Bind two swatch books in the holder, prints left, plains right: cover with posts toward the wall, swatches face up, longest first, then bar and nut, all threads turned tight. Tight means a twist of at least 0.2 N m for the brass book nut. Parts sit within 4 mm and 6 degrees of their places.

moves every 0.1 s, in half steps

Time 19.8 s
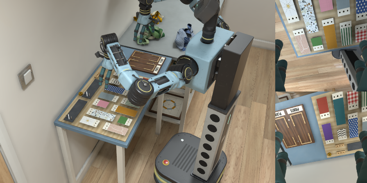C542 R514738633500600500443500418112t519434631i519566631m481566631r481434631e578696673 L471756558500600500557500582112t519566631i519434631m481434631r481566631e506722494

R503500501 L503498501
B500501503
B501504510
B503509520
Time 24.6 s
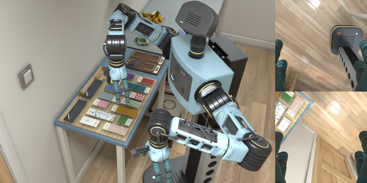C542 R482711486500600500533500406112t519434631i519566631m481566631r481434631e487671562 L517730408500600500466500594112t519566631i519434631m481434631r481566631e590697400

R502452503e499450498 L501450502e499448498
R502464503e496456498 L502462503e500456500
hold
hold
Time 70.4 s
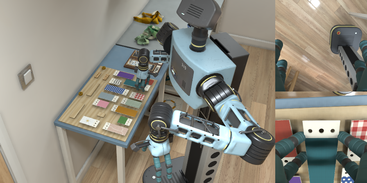C542 R513811609500600500458500409046t519470631i519531631m481531631r481470631e588748598 L517724408500600500466500594112t519566631i519434631m481434631r481566631e590690400

R499446574500574500500e480526481
R497466599500600500500e461542481
R496482618499618498500e445552485
R496494629500630500500e433556495
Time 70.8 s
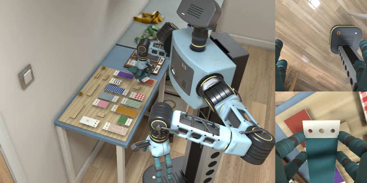C542 R513804623500600500420500441046t519470631i519531631m481531631r481470631e584754595 L518724408500600500466500594112t519566631i519434631m481434631r481566631e590690400

R496498634502636499500
R496500634502638499500
R496500634502638499500
R496502634502636499500
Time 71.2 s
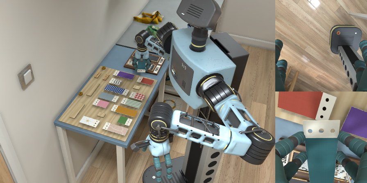C542 R512804645500600499401500515046t519470631i519531631m481531631r481470631e570762598 L517724408500600500466500594112t519566631i519434631m481434631r481566631e590690400

R496502634503636498500
R496500634503636498500
R496498634504638500500
R496498634504636500500
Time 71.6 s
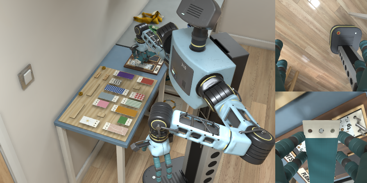C542 R512804668500600499441501581046t519470631i519531631m481531631r481470631e554764607 L517724408500600500466500594112t519566631i519434631m481434631r481566631e590690400

R497500631504634500500
R498500621503624498500
R496500606503612498500
R498504582504586500500
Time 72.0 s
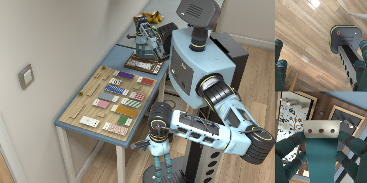C542 R511804688500600498510502599046t519470631i519531631m481531631r481470631e539758619 L517724409500600500466500594112t519566631i519434631m481434631r481566631e590690400

R499508558504562500500
R500510532504534500500
R500508516
hold
